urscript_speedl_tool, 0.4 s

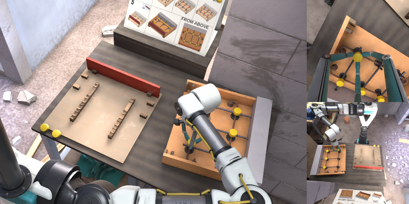R 221 1151 628, 0 100 0, 30 0 95, 26, tips 0 -21 199, 16 9 199, -16 9 199. Base. Camera 1243, 5 82 57, 100 -6 0

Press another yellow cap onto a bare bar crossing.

speedl(in_tool([0.000, 0.000, 0.025, 0.00, 0.00, 0.00]), a=5)
rq_move(239)
set_thumb([0.000, 0.000, 0.000])
set_index([0.000, 0.000, 0.000])
set_middle([0.000, 0.000, 0.000])
set_base([0.000, 0.000, 0.000])
